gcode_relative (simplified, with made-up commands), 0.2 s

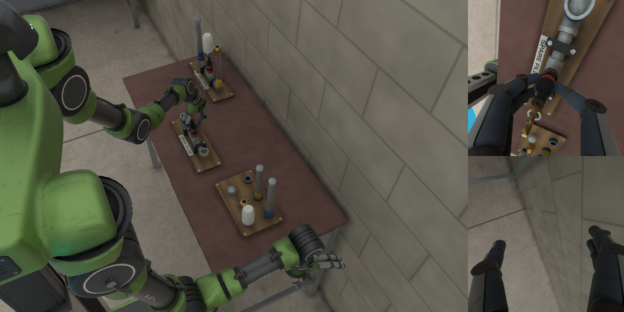R 582 -235 947, 55 -11 -83, 82 -13 56, 126, tips 0 -75 146, 12 74 147, -12 74 147. L 498 577 848, -20 -5 -98, 95 23 -20, 19, tips 0 20 145, 12 -17 146, -12 -16 146. Base. Camera 154 -593 2129, 26 58 -78, 90 -43 -1

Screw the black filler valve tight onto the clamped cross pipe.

T2 G91 G1 X0.4 Y-0.7 Z-0.5 A0.0 B0.0 C-24.1 S3.2
T2 M100 (thumb) 0.0 -3.0 -2.1
T2 M100 (index) 0.0 3.0 -1.6
T2 M100 (middle) 0.0 2.5 -1.5
